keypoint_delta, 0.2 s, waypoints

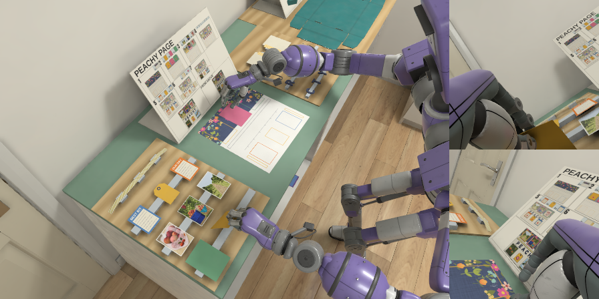R 14 882 813, -35 89 -28, -90 -41 -16, 9, tips 15 30 124, 15 63 126, 6 44 75, -10 40 66. L 30 855 359, -61 71 36, 60 71 -37, 0, tips 15 -39 124, 24 -51 125, 6 -55 125, -10 -40 66. Base. Camera 947, 0 82 57, 100 0 0

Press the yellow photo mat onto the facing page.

R500500500504502501496498499t500499500i500501500m500500500r500500500 L491481547500500502500500502t500493498i499504499m500502499r500500497 B500500500
